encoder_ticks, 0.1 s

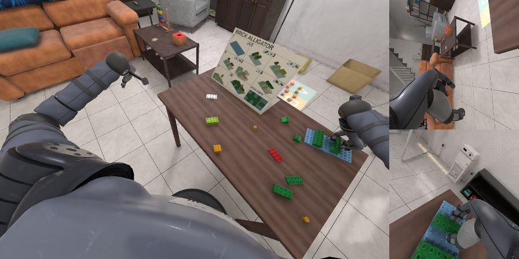R joints 65 45 -71 63 39 -96 120, 606 -488 37, 9 -2 -100, -21 -98 0, 26, tips 15 25 124, 23 65 125, 5 65 125, -10 43 56, -22 42 51. L joints 20 67 -15 104 25 -81 17, 513 560 142, -10 57 -82, -98 -18 0, 34, tips 15 -13 124, 15 -80 125, 6 -44 74, -10 -40 66, -21 -39 59. Torso joints 616. Base. Camera 115 26 574, 50 20 -84, 37 -93 0
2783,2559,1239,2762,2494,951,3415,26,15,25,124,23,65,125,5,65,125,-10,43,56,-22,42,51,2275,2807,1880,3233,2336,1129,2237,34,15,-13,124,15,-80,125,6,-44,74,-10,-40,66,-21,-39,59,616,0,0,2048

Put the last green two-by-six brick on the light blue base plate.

2777,2559,1239,2763,2490,958,3422,11,18,56,113,22,49,120,5,51,119,-10,43,56,-22,42,51,2275,2807,1880,3233,2336,1130,2237,34,15,-13,124,15,-80,125,7,-44,74,-10,-40,66,-22,-39,60,616,0,0,2048
